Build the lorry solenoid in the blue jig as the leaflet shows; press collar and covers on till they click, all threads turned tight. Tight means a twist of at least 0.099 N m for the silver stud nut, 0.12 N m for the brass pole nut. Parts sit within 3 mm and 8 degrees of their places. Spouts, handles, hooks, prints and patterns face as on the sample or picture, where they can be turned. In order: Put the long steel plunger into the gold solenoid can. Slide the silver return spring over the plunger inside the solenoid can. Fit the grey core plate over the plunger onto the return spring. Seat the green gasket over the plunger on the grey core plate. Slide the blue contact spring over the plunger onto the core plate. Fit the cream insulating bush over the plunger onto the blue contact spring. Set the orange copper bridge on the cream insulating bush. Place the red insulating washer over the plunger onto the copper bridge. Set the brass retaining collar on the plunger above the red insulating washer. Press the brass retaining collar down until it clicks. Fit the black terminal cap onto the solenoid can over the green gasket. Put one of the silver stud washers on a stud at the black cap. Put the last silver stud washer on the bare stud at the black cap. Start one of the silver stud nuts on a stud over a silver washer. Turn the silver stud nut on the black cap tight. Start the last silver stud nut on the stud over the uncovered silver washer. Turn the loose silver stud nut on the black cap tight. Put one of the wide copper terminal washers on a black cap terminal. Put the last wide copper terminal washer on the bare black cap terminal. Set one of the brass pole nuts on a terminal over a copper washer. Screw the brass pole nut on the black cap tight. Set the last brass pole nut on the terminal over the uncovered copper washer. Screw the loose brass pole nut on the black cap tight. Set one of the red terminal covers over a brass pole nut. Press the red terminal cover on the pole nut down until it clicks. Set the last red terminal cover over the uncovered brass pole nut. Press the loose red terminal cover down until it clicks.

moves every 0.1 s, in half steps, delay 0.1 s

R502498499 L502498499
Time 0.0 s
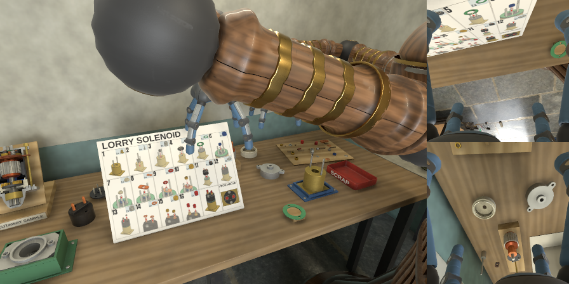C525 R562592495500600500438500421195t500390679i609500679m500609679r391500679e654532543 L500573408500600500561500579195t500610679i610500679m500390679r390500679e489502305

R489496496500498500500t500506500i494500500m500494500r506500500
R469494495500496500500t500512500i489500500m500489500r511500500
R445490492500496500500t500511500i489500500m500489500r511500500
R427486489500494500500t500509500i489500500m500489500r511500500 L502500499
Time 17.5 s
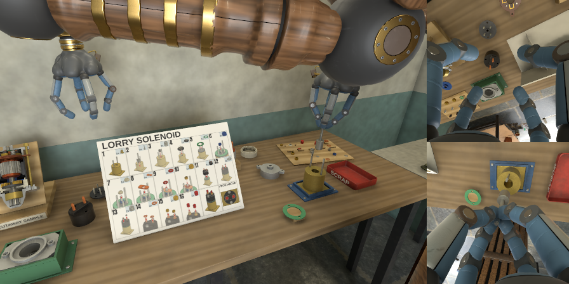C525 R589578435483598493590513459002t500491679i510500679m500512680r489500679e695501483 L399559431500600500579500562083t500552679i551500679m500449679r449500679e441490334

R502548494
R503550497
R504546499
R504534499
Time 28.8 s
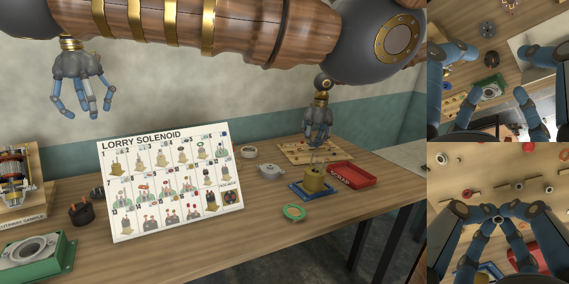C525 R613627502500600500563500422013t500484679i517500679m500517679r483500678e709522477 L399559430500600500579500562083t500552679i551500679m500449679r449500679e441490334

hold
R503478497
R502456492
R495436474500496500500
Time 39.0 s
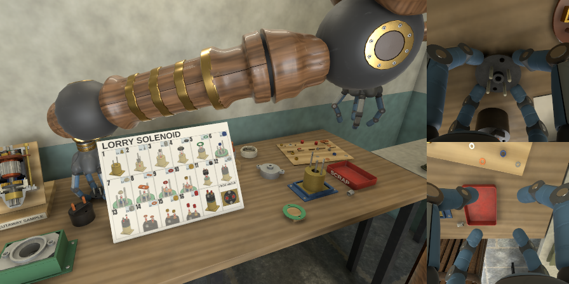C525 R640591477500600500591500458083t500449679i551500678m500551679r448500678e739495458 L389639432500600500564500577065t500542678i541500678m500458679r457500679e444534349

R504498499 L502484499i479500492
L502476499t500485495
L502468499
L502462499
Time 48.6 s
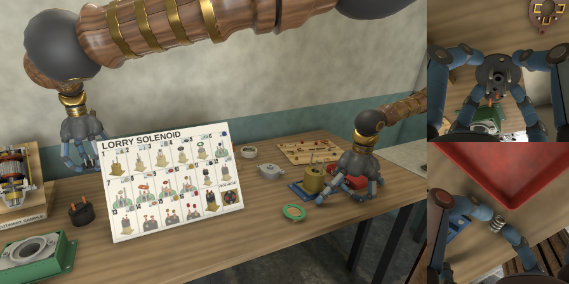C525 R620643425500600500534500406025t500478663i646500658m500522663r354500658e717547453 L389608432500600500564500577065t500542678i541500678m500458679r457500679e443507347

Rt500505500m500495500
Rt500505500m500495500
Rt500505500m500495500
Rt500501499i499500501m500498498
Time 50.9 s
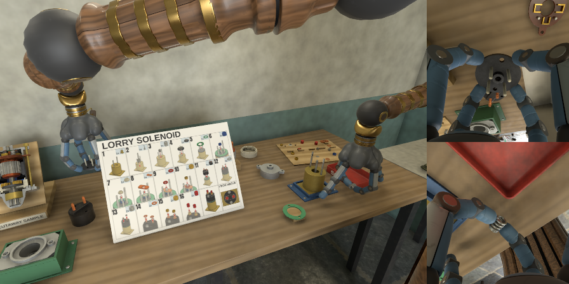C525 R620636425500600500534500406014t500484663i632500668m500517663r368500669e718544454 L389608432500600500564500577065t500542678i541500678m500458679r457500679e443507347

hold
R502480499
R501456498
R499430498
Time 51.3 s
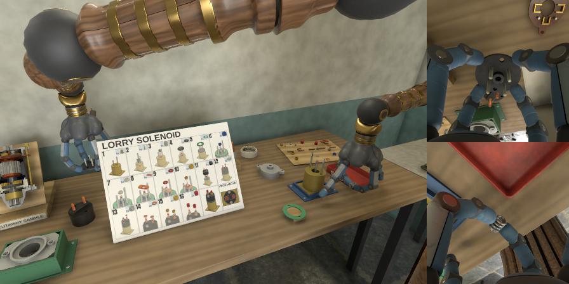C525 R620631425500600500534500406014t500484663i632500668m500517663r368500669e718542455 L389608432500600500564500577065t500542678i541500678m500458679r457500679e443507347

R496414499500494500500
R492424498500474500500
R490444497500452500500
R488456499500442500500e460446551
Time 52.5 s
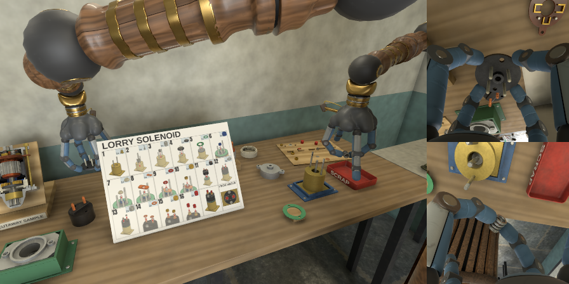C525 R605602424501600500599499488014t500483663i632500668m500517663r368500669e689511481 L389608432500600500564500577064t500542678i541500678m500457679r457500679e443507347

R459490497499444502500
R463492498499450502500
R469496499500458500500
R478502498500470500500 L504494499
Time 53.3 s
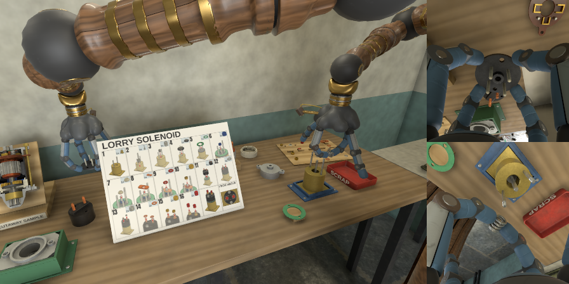C525 R593602424500600500594500534014t500483663i632500668m500517663r368500669e673504485 L389607432500600500564500577064t500542678i541500678m500457679r457500679e443507347

hold
R502512499
R502524499
R502526499
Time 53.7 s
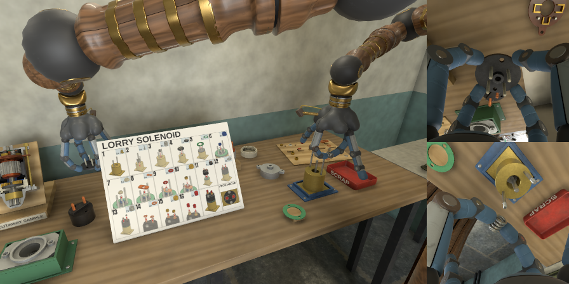C525 R593604424500600500594500534014t500483663i632500668m500517663r368500669e673506484 L389608432500600500564500577064t500542678i541500678m500457679r457500679e443507347

R502520499
R504512499
R502506499
R502502501
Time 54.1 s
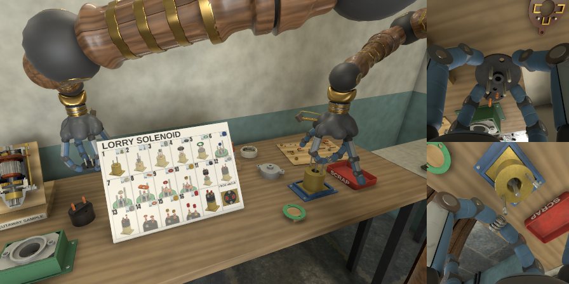C525 R593608424500600500594500534014t500483663i632500668m500517663r368500669e673508484 L389607432500600500564500577064t500542678i541500678m500457679r457500679e443507347

R501500502
R501500504
hold
R501496502
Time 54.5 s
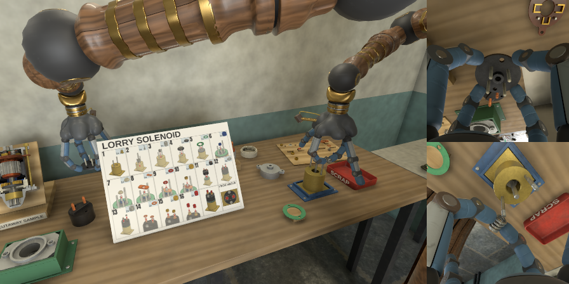C525 R593608425500600500594500534014t500483663i632500668m500517663r368500669e673508484 L389607432500600500564500577064t500542678i541500678m500457679r457500679e443507347

hold
R501496502
R499496502
R499496504t500503498m500497499
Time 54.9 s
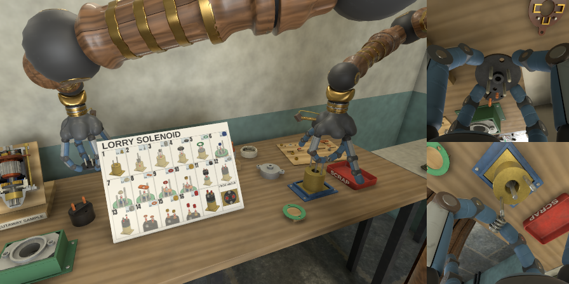C525 R593607425500600500594500534014t500483663i632500668m500517663r368500669e673507484 L389607432500600500564500577064t500542678i541500678m500457679r457500679e443507347

hold
R501498502
R503498505
R503498505
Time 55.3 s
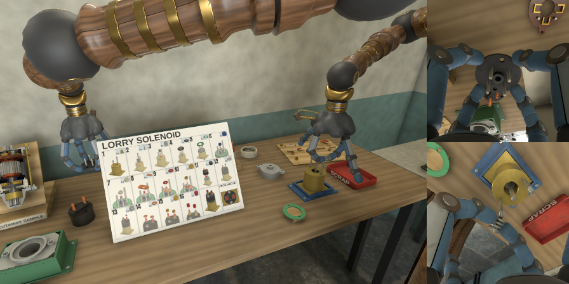C525 R592607426500600500594500534014t500484663i632500668m499517664r368500669e674506484 L389607432500600500564500577064t500542678i541500678m500457679r457500679e443507347

R501498502
R501498502
R501498504
hold
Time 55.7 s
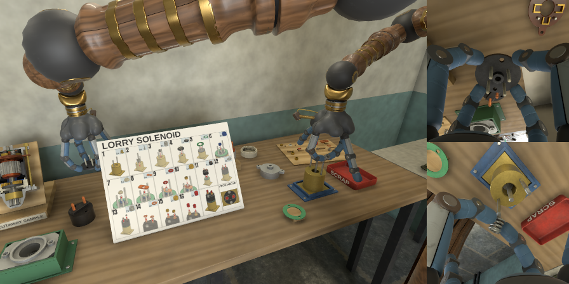C525 R592607427500600500594500534014t500484663i632500668m499517664r368500669e674506484 L389607432500600500564500577064t500542678i541500678m500457679r457500679e443507347

R501500502
R501500502
R501500504
hold
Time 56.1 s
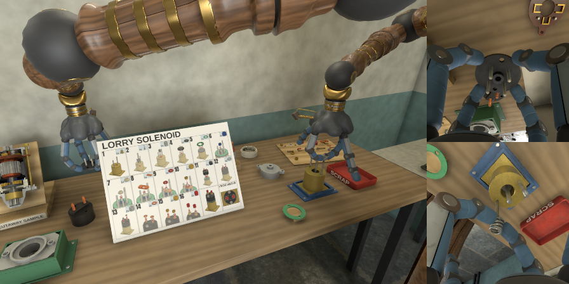C525 R592607428500600500594500534014t500484663i632500668m499517664r368500669e674506484 L389607432500600500564500577064t500542678i541500678m500457679r457500679e443507347

R501500502m501496497
R501500502
R501502502
R501502502
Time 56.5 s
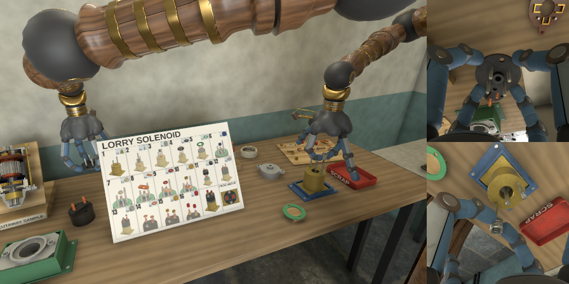C525 R591607429500600500594500534014t500484663i632500668m500517663r368500669e674506484 L389607432500600500564500577064t500542678i541500678m500457679r457500679e443507347

R501502502
hold
hold
R502494501
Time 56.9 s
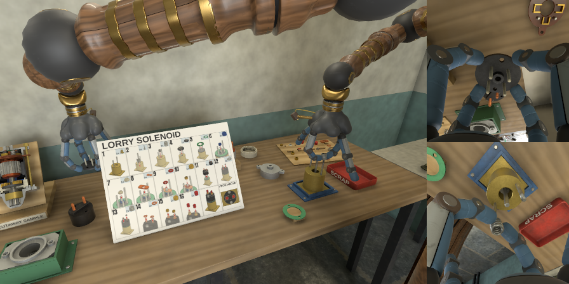C525 R591608429500600500594500534014t500484663i632500668m500517663r368500669e674506484 L389607432500600500564500577064t500542678i541500678m500457679r457500679e443507347

R502488501
R502482501
R502480499
R503478497500498500500
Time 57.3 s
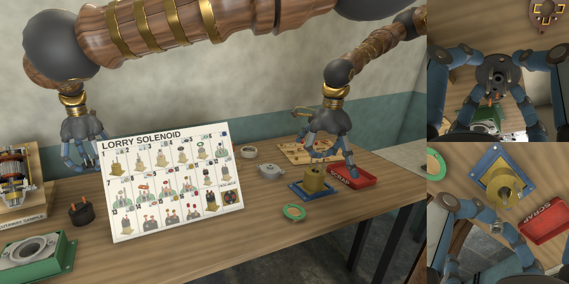C525 R591604430500600500594500534014t500484663i632500668m500517663r368500669e674504485 L389608432500600500564500577064t500542678i541500678m500457679r457500679e443507347

R503478497e502494501
R502486499
hold
hold
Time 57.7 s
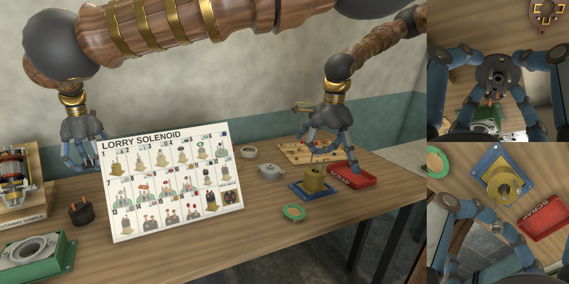C525 R591602430500600500594500535014t500484663i632500668m500517663r368500669e675503485 L389607432500600500564500576064t500542678i541500678m500457679r457500679e443507347

hold
R500500506
R496502515
R494506521
R494508521
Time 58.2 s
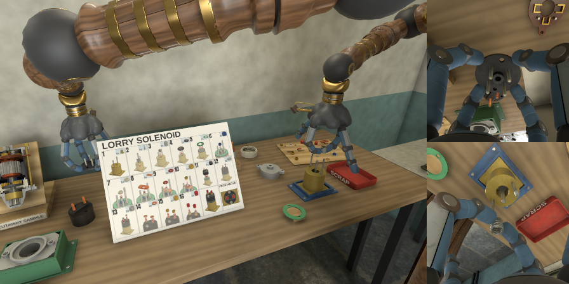C525 R590602432500600500594500535014t500484663i632500668m500517663r368500669e675502485 L389607432500600500564500577064t500542678i541500678m500457679r457500679e443507347

R496508515
R500508508
R501506502
hold
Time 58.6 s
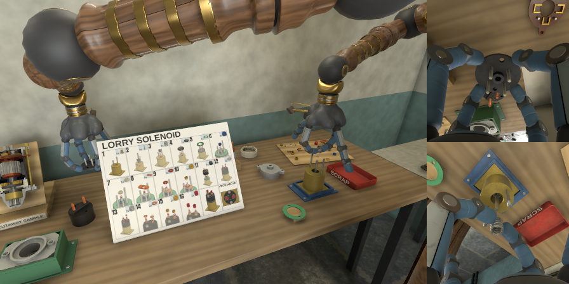C525 R589604435500600500594500535014t500484663i632500668m500517663r368500669e675503485 L389608432500600500564500577064t500542678i541500678m500457679r457500679e443507347

hold
hold
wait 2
R502512499
R503524497
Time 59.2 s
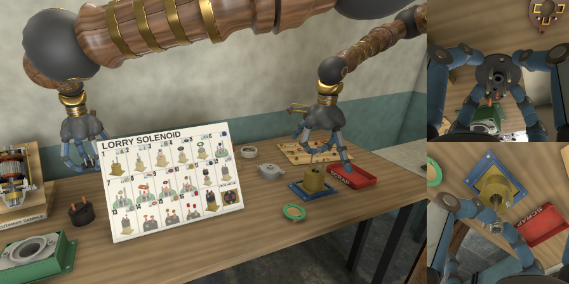C525 R589605435500600500594500535014t500484663i632500668m500517663r368500669e675503485 L389607432500600500564500577064t500542678i541500678m500457679r457500679e443507347

R503528497 Lt499484493m498522491r523499491
R502524499
R502518499
R502512499
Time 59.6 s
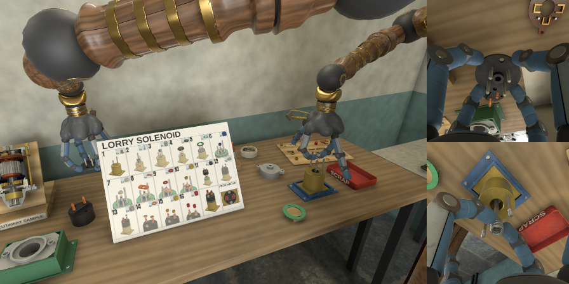C525 R589611435500600500594500535014t500484663i632500668m500517663r368500669e675507484 L389607432500600500564500577064t500541678i541500678m500457679r457500679e443507347

R502506499
R502504499
R502504499
R502504499
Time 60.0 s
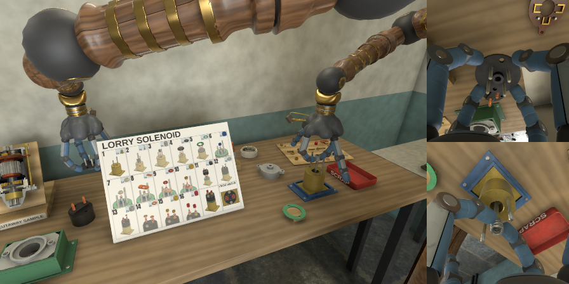C525 R589612435500600500594500535014t500484663i632500668m500517663r368500669e674508484 L389607432500600500564500577064t500541678i541500678m500457679r457500679e443507347

R502504499
R502506499
R502512499
R502518499
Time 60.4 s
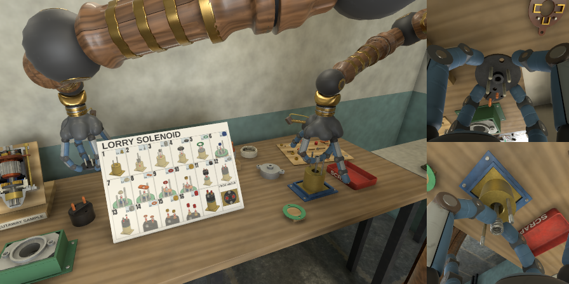C525 R589614435500600500594500535014t500484663i632500668m500517663r368500669e674509484 L389607432500600500564500577064t500541678i541500678m500457679r457500679e443507347

R502526499
R502530499
R502526499
R502518499
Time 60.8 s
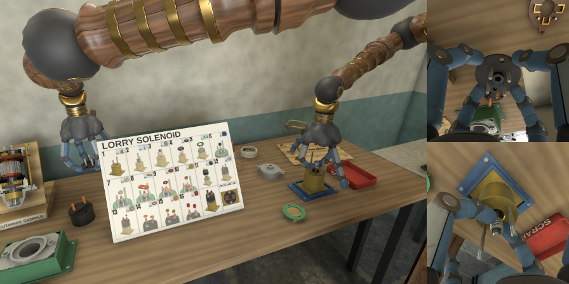C525 R589620435500600500594500535014t500484663i632500668m500517663r368500669e674512483 L389607432500600500564500577064t500541678i541500678m500457679r457500679e443507347

R502510499
R502506499
hold
hold
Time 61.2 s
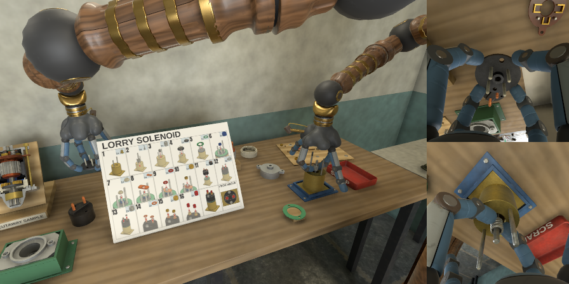C525 R589622435500600500594500535014t500484663i632500668m500517663r368500669e673513482 L389607432500600500564500577064t500541678i541500678m500457679r457500679e443507347

Rt500502499m499496498 Lt499485494m499523491
hold
Rt500501499m499497498r495500497
Rt500501499m500499499r498500499
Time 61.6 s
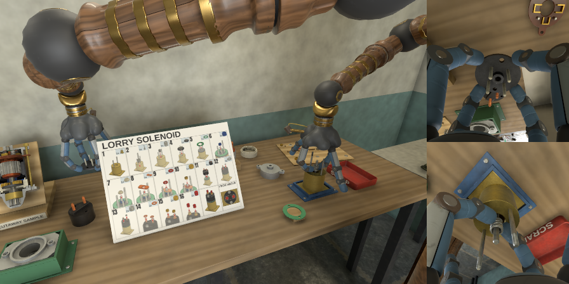C525 R589622435500600500594500535014t500484663i632500668m499517663r367500669e673513482 L389607432500600500564500577064t500541678i541500678m500457679r457500679e443507347

Rt500499500m501500500r501500500
Rt500499500m501502500r502500502
Rt500498500m501502500r503500502
Rt500497500m500503500r499500500
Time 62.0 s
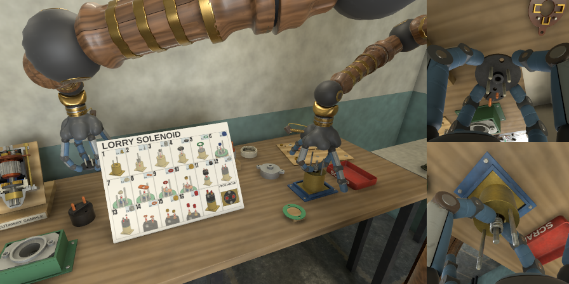C525 R589622435500600500594500535017t500482663i632500668m500519663r368500669e673513482 L389607432500600500564500577064t500541678i541500678m500457679r457500679e443507347

Rt500495500i503500498m500504500r497500498
Ri508500494r492500494
Ri510500493r490500492
Ri509500493r491500492
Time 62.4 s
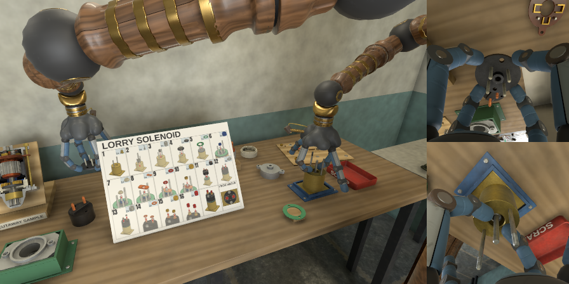C525 R589622435500600500594500535025t500477663i638500664m500522663r362500664e673513482 L389607432500600500564500577064t500541678i541500678m500457679r457500679e443507347

Ri507500495r493500494
Ri505500496m500500499
R502496499 L504494499
R502484499r499500499 L516484503
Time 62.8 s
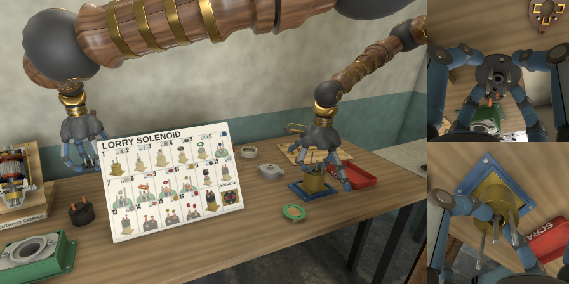C525 R589622435500600500594500535026t500477663i645500658m500522663r355500658e673513483 L389607432500600500564500577064t500541678i541500678m500457679r457500679e443507347

R502466499i501500499 L534474506
R504444499 L561468513500496500500
R504426499 L584470520500494500500
R511410505 L603472526500494500500
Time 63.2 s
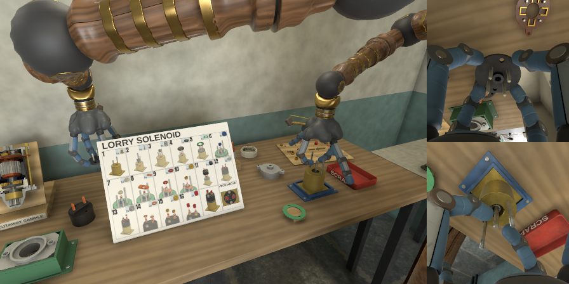C525 R589611435500600500594500535026t500477663i644500659m500522663r354500658e675506484 L401602435500600500562500578064t500541678i541500678m500457679r457500679e442503342

R523404515 L614474529500494500500
R551428540 L620474531500492500500
R580460563e604452486 L623476529501492498500
R593480573 L623478529499492498500
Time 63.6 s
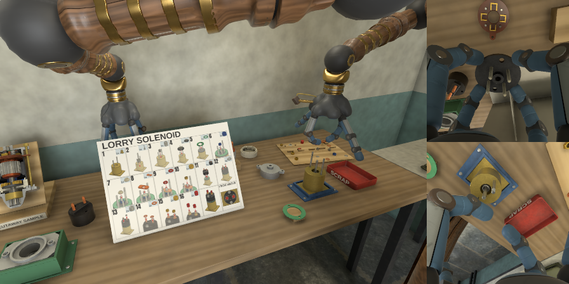C525 R599596443500600500594500535026t500477663i644500659m500522663r354500658e690493484 L426598442499600501558500581064t500541678i541500678m500457679r457500679e441499341

R597486576 L623476529499492498500e502502528
R595490575 L622478531501494498500e504506537
R593492573 L620480531501494498500
R592492572 L618478530501492498500
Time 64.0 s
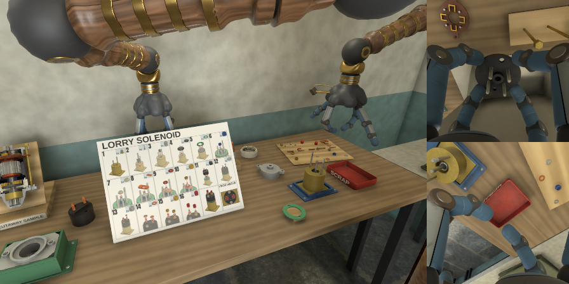C525 R619593460500600500594500535026t500477663i644500659m500522663r354500658e715483475 L452594448499600500553500585064t500541678i541500678m500457679r457500679e442499347

R590490572 L620476531500492500500
R578492562 L623478529498492499500
R565494550 L623478529499492498500e514508567
R548496537 L620478531501494498500e517512570
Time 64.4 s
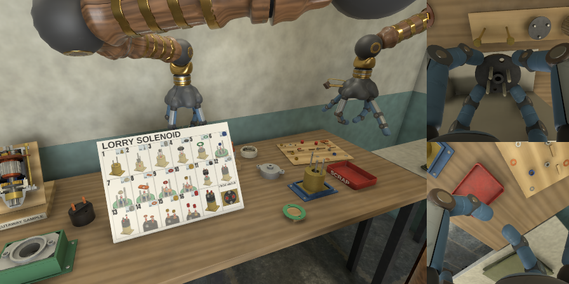C525 R636592474500600499594500535026t500477663i644500659m500522663r354500658e730476466 L478589455499600500548501588064t500541678i541500678m500457679r457500679e444498359

R531496523 L618480530501494498500
R516496511 L619478528500492500500
L619478528500492500500
L619478526501494498500
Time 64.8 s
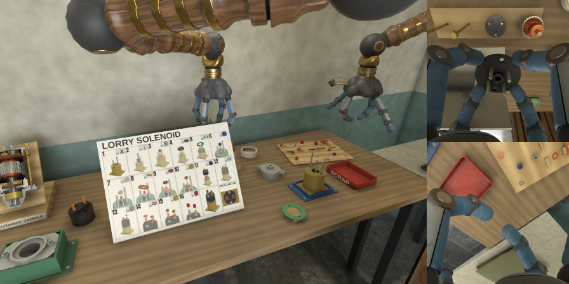C525 R640591478500600500594500535026t500477663i644500659m500522663r354500658e733475464 L504585462499600500543500590064t500541678i541500678m500457679r457500679e449498376

L621478522501494498500
L623478513501492498500e543510581
L623478500500492500500e546512578
L621480485500492500500
